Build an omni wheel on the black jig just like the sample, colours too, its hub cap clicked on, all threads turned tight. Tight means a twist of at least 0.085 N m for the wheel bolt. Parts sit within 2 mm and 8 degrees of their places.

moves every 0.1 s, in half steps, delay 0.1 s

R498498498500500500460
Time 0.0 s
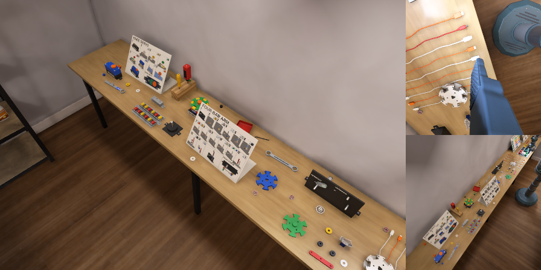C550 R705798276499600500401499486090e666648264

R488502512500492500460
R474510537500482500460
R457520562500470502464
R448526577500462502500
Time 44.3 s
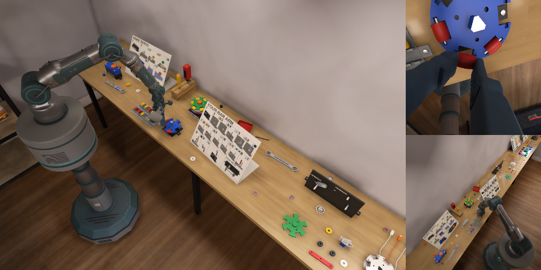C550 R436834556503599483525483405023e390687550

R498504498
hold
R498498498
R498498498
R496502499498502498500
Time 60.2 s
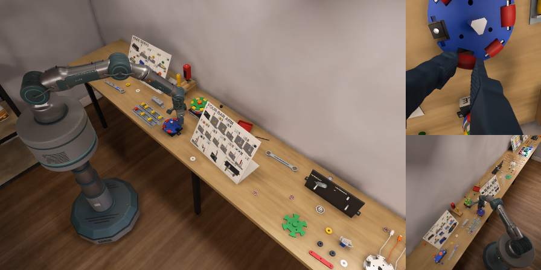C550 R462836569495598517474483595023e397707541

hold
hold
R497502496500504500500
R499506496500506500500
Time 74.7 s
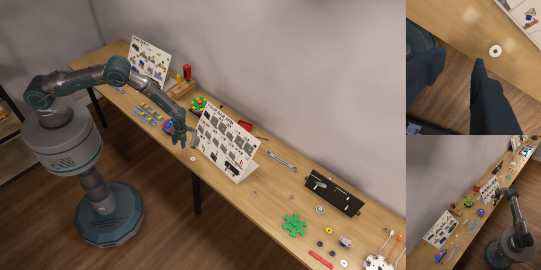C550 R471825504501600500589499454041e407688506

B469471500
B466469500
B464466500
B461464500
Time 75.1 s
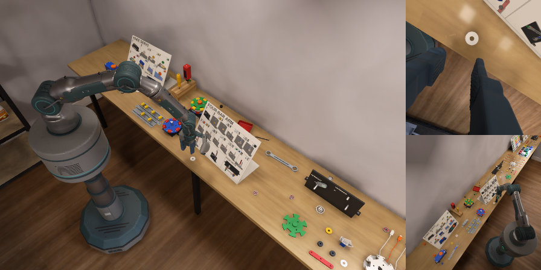C550 R485825493501600500589499454041e420688495

B459462500
B456460500
B454457500
B452455500
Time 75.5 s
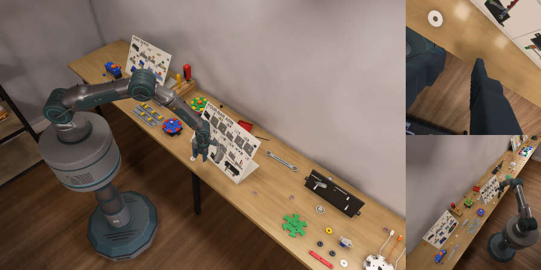C550 R503824479501600500589499454041e438688481

B451454500
B449453500
B447451500
B445449500
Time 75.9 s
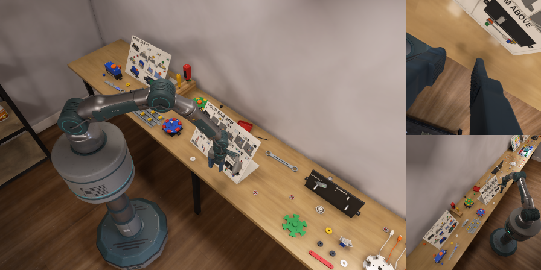C550 R525824462501600500589499454041e459688465

B444448500
B443447500
B442447500
B441446500
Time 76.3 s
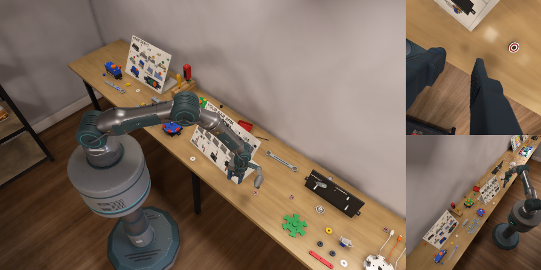C550 R550825442501600500589499454041e483688445

B441445499
B441445499
B441445500
B440445500
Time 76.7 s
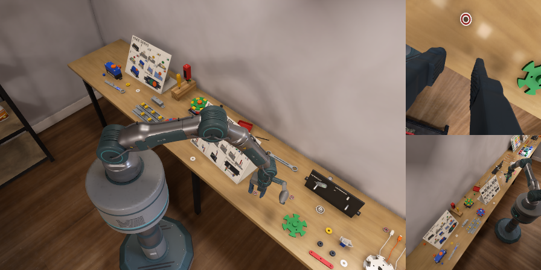C550 R575825422501600500589499454041e509688425

B440445500
B441445500
B442445500
B442446500
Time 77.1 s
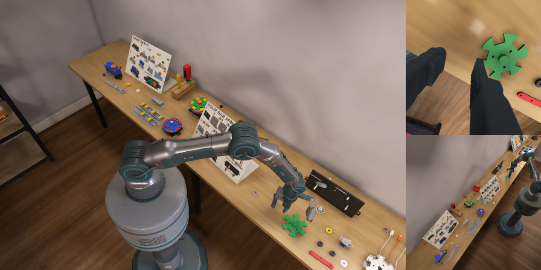C550 R601824401501600500589499454041e535688405

B443447500
B444448500
B445449500
B446451500
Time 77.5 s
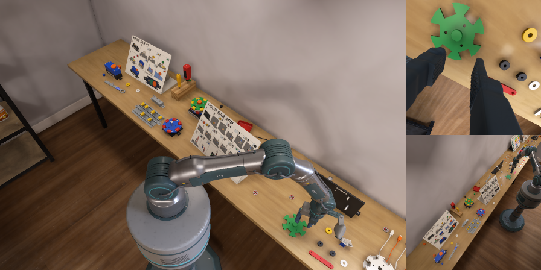C550 R626825382501600500589499454041e560688385

B448452500
B450454500
B452455500
B454457500
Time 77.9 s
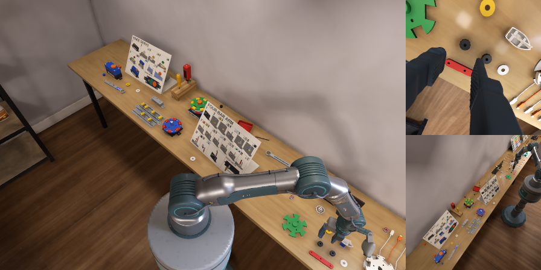C550 R648825364501600500589500454041e583688367

B456459500
B458461500
B461464500
B464466500
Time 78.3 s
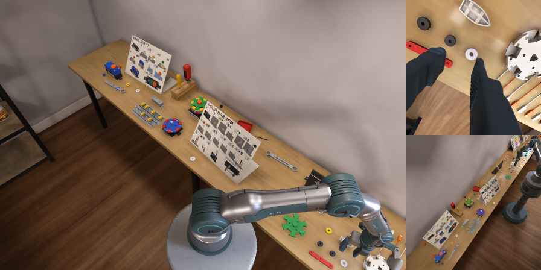C550 R667825349501600500589500454041e602688352

B466469500
B468471500
B471474500
B475476500
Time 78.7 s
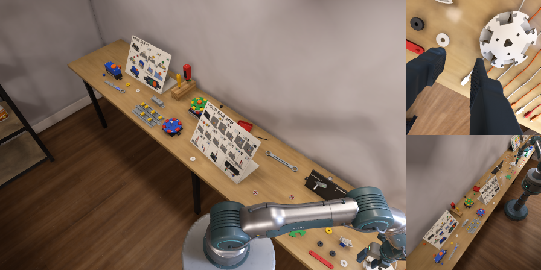C550 R682825338501600500589500454041e617688340

B478479500
B481482500
B483485500
B487488500
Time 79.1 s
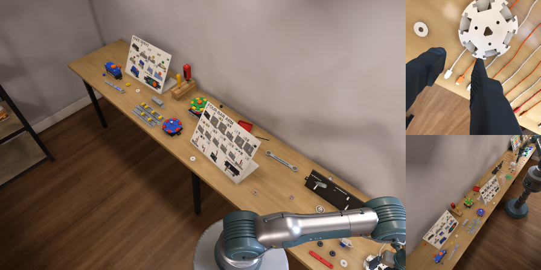C550 R691825330501600500589500454041e627688332

B490491500
B494494500
B497497500
hold
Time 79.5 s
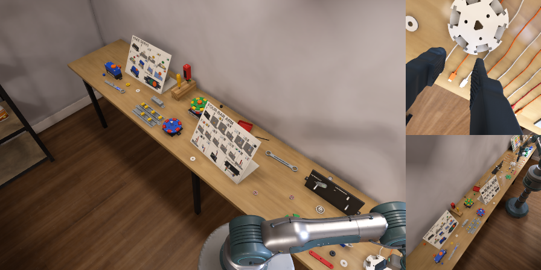C550 R695825327501600500589500454041e632688328

hold
R503520493
R510546488
R508562487
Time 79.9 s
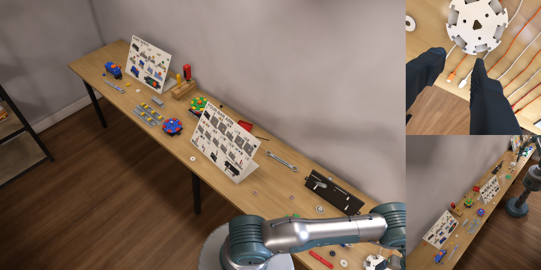C550 R696827326501600500589500454041e633689328

R505556491500500500500
R499542496
R498528500
R500512500
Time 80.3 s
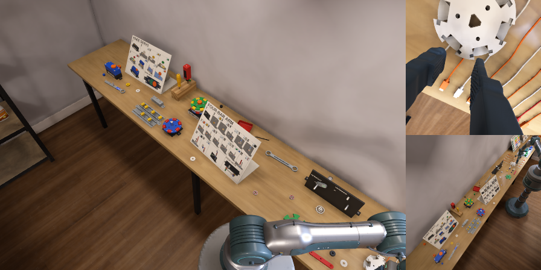C550 R697838325500600500589500454041e635700327

R498504500
hold
hold
R498516500
R500532500
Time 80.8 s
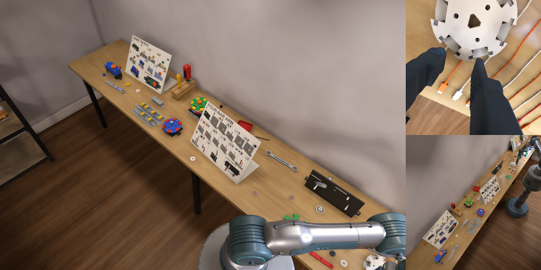C550 R697840325500600500589500454041e635702327

R500538500
R500528500
R498522500
R498518500
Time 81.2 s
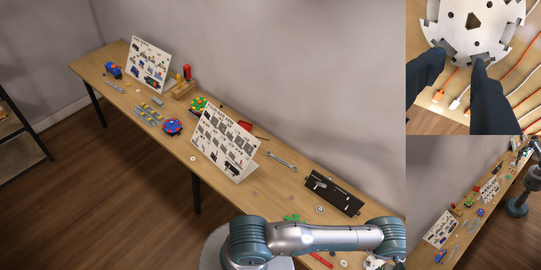C550 R698847325500600500589500454041e636708327

R498510500
hold
hold
hold
R498496500500500500460
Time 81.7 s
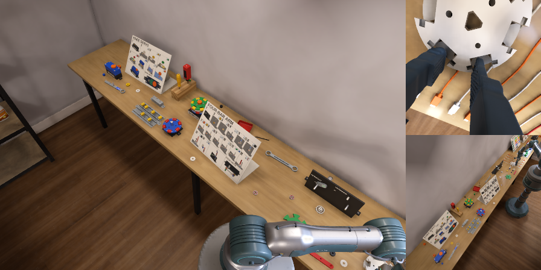C550 R698849325500600500589500454040e636711327

hold
hold
hold
hold
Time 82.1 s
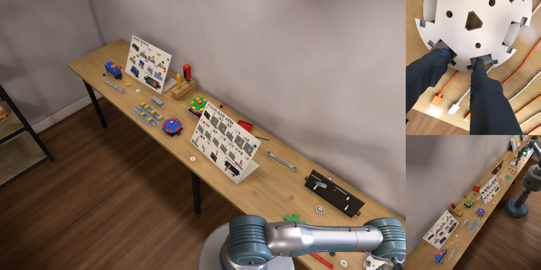C550 R698849325500600500589500454035e636711327

hold
R498468500
R498436500
R500404500500498500500
R496392501500496500500
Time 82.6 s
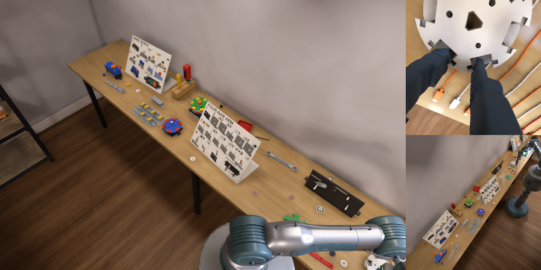C550 R698843325501600500589499454035e636705327

R496386503500490500500
R493388505500482502500
R489392508500466502500
R485400510500450502500
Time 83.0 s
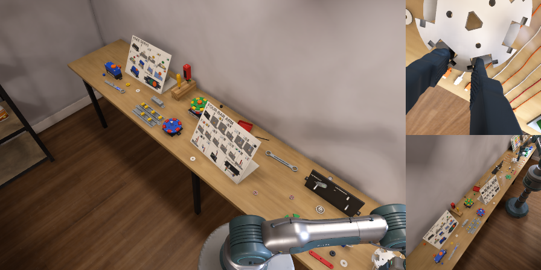C550 R697822325501600500592499460035e632687327

R475420522500436500500
R461444535500432500500
R442460554500438500500
R430468568500448502500
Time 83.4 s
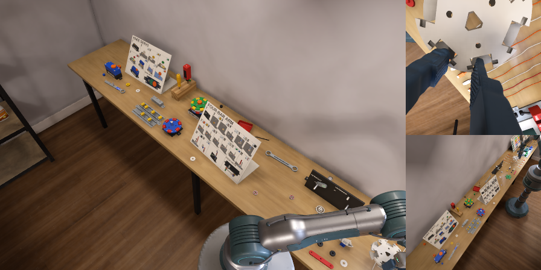C550 R693806329501600500600499500035e626672330

R421474576500460502500
R419480578500470502500
R419482578502476502500
R421484578502478502500
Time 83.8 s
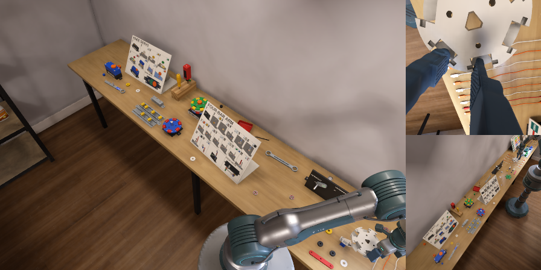C550 R678801344501600499595499531035e619661338

R421484576502476502500
R419484576500476502500
R419484576500478502500
R421484576502478502500
